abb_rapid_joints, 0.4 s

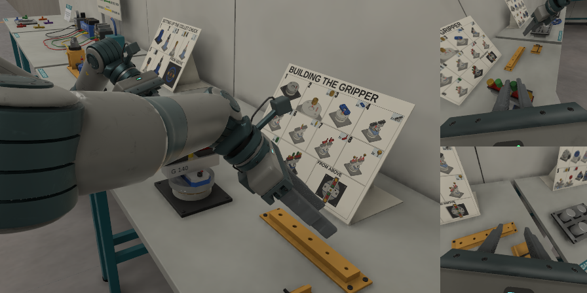R joints 102 74 -117 114 -140 63 86, 655 -546 955, 63 -33 -71, -47 -89 0, 60. L joints 45 9 -49 119 -141 80 14, 574 -153 983, 41 -70 -59, -86 -50 -1, 18. Torso joints 699. Base. Camera 229 -941 1353, 45 78 -43, 87 -50 0
T_ROB_R: MoveAbsJ [101.8,73.5,-116.5,113.8,-140.4,63.5,85.5], vmax, fine, tool0;
T_ROB_R: g_MoveTo 60.1;
T_ROB_L: MoveAbsJ [45.1,9.1,-49.4,118.7,-141.3,79.5,14.2], vmax, fine, tool0;
T_ROB_L: g_MoveTo 18.1;
Set_torso [699.2];
Set_base [0.0,0.0,0.0];

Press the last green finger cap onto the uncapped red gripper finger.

T_ROB_L: MoveAbsJ [43.5,9.8,-50.1,118.1,-142.3,77.6,13.3], vmax, fine, tool0;
T_ROB_L: g_MoveTo 0.2;
